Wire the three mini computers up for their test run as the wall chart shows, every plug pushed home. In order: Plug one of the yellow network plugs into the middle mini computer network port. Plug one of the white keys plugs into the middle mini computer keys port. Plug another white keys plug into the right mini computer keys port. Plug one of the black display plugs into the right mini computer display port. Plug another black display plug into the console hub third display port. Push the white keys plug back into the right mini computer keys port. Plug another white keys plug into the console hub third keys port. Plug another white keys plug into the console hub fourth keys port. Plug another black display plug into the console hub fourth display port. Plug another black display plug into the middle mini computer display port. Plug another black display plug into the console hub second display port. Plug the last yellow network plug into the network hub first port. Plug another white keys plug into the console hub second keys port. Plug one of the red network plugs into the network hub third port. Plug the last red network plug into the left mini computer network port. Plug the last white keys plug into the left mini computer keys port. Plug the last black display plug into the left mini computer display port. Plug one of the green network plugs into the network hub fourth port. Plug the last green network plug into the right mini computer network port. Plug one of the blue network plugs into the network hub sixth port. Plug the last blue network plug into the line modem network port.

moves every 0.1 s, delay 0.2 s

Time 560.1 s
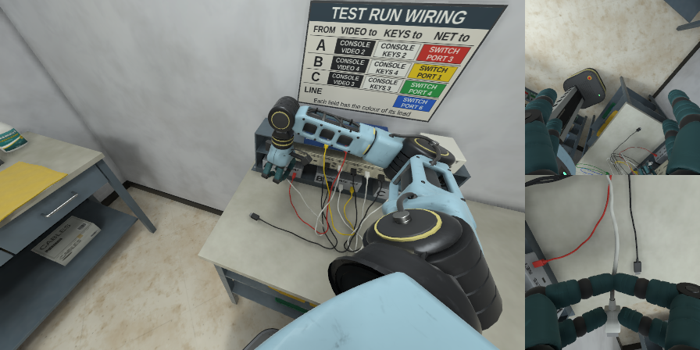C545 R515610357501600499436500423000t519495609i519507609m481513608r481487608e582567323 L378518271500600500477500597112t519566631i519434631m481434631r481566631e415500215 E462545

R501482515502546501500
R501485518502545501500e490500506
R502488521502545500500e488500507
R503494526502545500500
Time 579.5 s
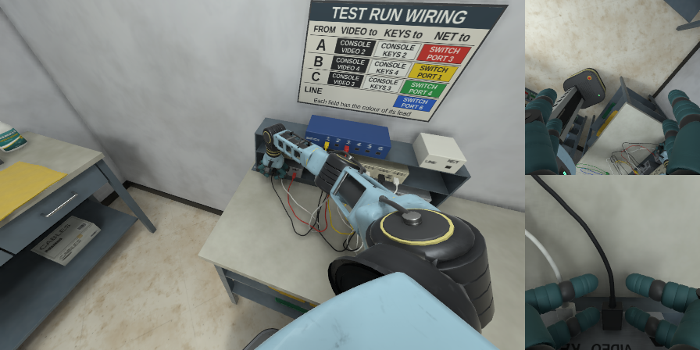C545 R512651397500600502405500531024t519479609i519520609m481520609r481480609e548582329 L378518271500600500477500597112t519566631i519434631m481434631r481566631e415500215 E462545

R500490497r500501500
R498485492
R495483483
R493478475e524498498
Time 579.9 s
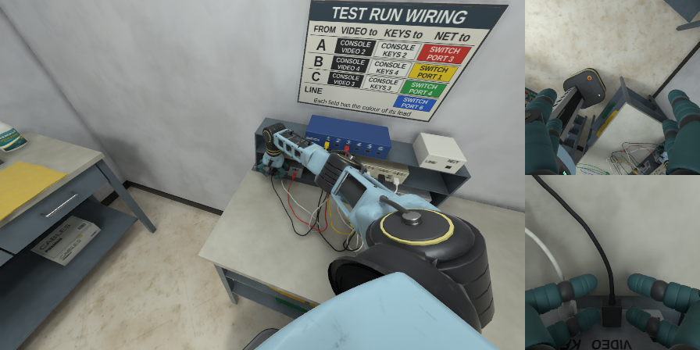C545 R512649397500600502405500531024t519480609i519521609m481520609r481480609e549582329 L378518271500600500477500597112t519566631i519434631m481434631r481566631e415500215 E462545

R491471471
R492460474
R495448482
R498440487498500500500
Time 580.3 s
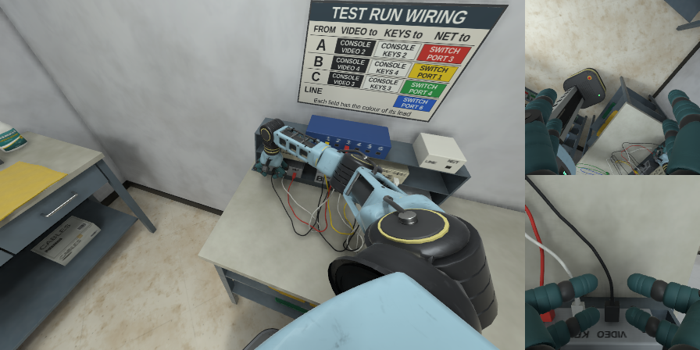C545 R509642389500600503405500531024t519480609i519521609m481520609r481480609e557582328 L378518271500600500477500597112t519566631i519434631m481434631r481566631e415500215 E462545

R501436485
R504436479
R506438472498500500500
R508444465e521479499
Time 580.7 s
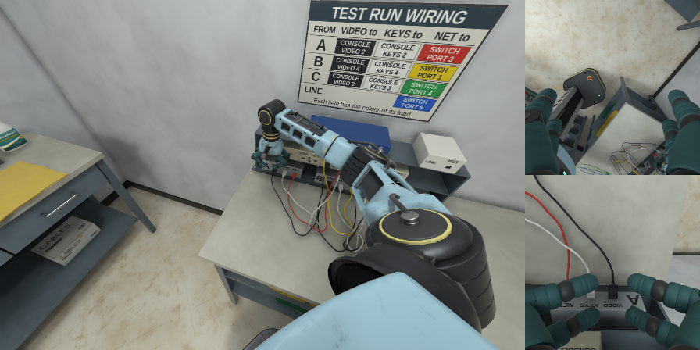C545 R508622384500600502405500531024t519480609i519521609m481520609r481480609e562577329 L378518271501600500477500597112t519566631i519434631m481434631r481566631e415500215 E462545

R509452459e524479497
R509464456498500500500e526482494
R509476456e525486492
R508486461
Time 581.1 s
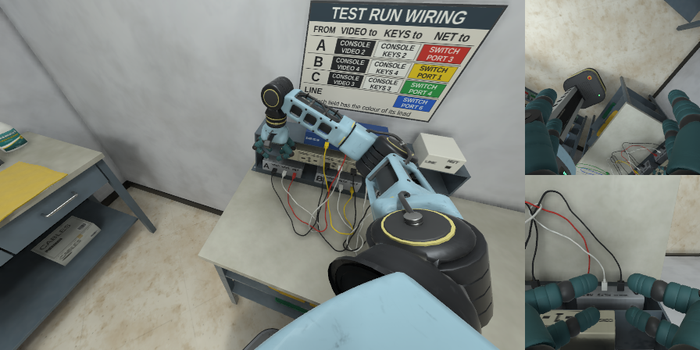C545 R511604372500600502405499531024t519480609i519521609m481520609r481480609e570570329 L378518271500600500477500597112t519566631i519434631m481434631r481566631e415500215 E462545

R507493467
R505496476
R503498486
hold
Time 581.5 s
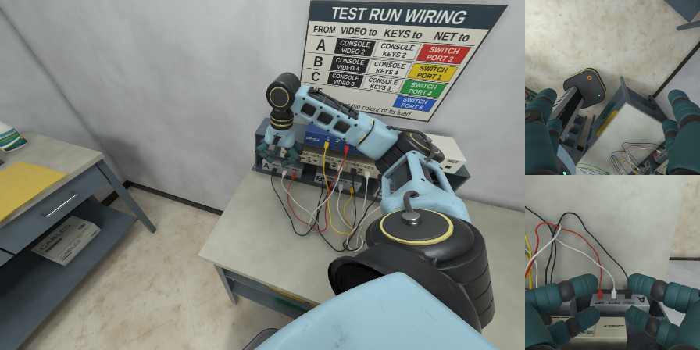C545 R513599360500600501405500531024t519480609i519520609m481520609r481480609e578566326 L378518271501600500477500597112t519566631i519434631m481434631r481566631e415500215 E462545

hold
hold
B500500499
B500500493
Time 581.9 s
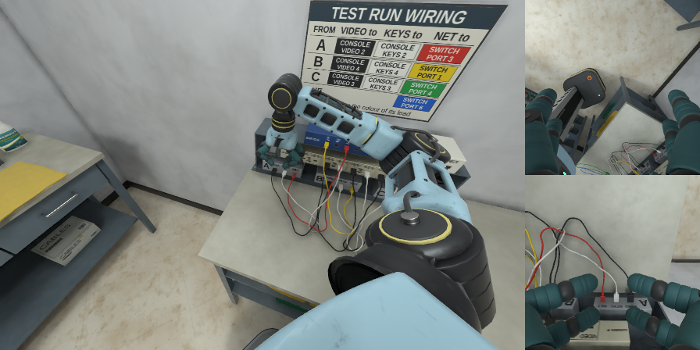C545 R514599358500600500405500531024t519480609i519521609m481520609r481480609e580565325 L378518271500600500477500597112t519566631i519434631m481434631r481566631e415500215 E462545

B501500480
B502501465
B502501452
B502501442
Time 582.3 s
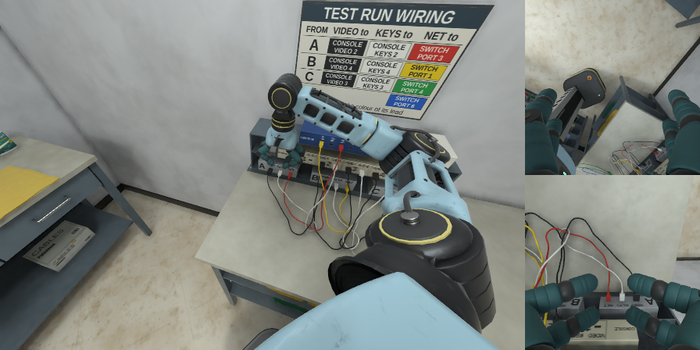C545 R514599358500600500405500531024t519480609i519521609m481520609r481480609e579565327 L378518271501600500477500597112t519566631i519434631m481434631r481566631e416500214 E462545

B502501434
B503501429
R501499498 B503501427
B503501428
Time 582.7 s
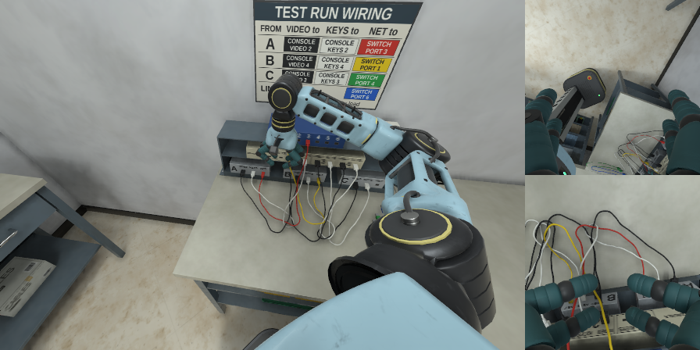C545 R514599358500600500405500531024t519480609i519521609m481520609r481480609e577565327 L378518271501600500477500597112t519566631i519434631m481434631r481566631e416500212 E462545

B502501433
B502501440
B502501450
B502501462
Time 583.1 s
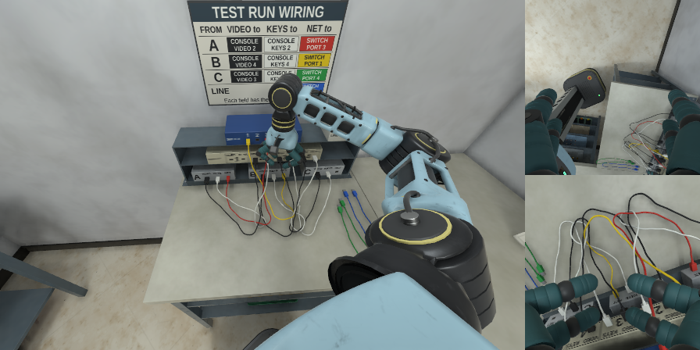C545 R514599358500600500405500531024t519480609i519520609m481520609r481480609e578565327 L378518271500600500477500597112t519566631i519434631m481434631r481566631e415500213 E462545

B501500476
B500500490
hold
hold
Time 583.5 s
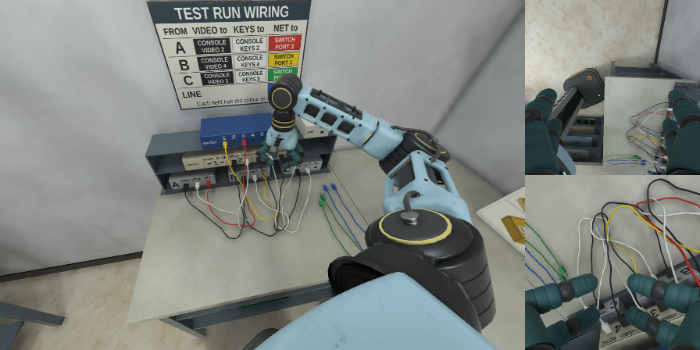C545 R514599358500600500405500531024t519480609i519521609m481520609r481480609e579565325 L378518271500600500477500597112t519566631i519434631m481434631r481566631e415500215 E462545

hold
hold
hold
R505503499
